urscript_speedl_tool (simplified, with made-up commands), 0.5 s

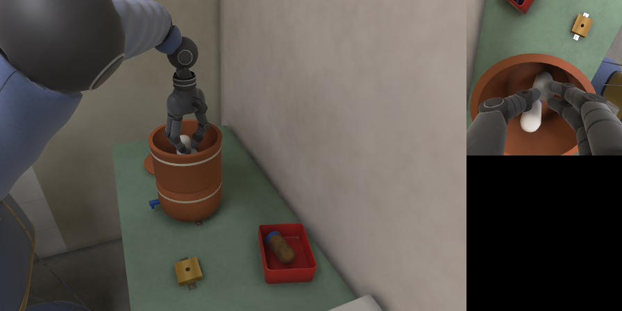R -123 491 784, 0 100 0, -79 0 -62, 11, tips 0 -18 177, 15 15 178, -15 16 178. Base. Camera 761, 1 56 83, 100 -1 0

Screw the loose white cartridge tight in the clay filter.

speedl(in_tool([0.000, 0.001, 0.001, 0.00, -0.01, 1.82]), a=5)
rq_move(232)
set_thumb([0.000, 0.000, 0.000])
set_index([0.000, 0.002, 0.001])
set_middle([0.000, 0.000, 0.000])
set_base([0.000, 0.000, 0.000])
